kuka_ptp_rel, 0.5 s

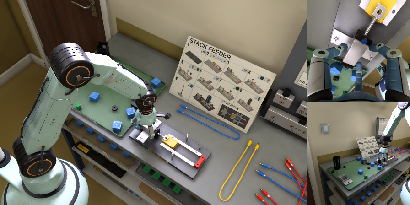R joints 24 24 117 6 33 154, 395 -178 953, 3 0 -100, -100 5 -3, 60, tips 0 -40 146, 32 19 146, -33 19 146. Torso joints 310. Base. Camera -181 -621 2104, 49 35 -80, 57 -82 -1

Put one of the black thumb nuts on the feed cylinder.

PTP_REL {A1 -0.34, A2 -4.70, A3 -0.81, A4 -0.49, A5 5.58, A6 -5.96}
GRIP(50.7)
SET_thumb({thumb_x 0.0, thumb_y 2.8, thumb_z 0.3})
SET_index({index_x -2.3, index_y -1.6, index_z 0.0})
SET_middle({middle_x 3.6, middle_y -2.3, middle_z 0.0})
